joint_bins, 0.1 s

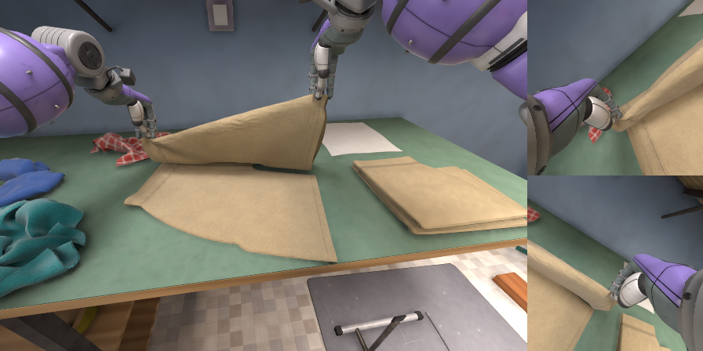R joints 141 35 -73 76 69 -91 43, 665 -192 240, 0 0 -100, 99 -12 0, 0, tips 14 47 121, 21 55 125, 4 55 125, -12 49 122. L joints 132 28 -77 48 76 -68 10, 758 214 128, 0 0 -100, -98 18 0, 0, tips 15 -52 119, 22 -55 125, 3 -51 123, -12 -49 122. Torso joints 255. Base. Head -8 35. Camera 217 -12 354, 81 -11 -57, -14 -99 0

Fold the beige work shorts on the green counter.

129 132 127 138 130 127 134 0 128 128 128 128 128 128 128 128 128 128 128 128 127 132 128 136 127 128 132 0 128 128 128 128 128 128 128 128 128 128 128 128 128 128 128 128 128 128
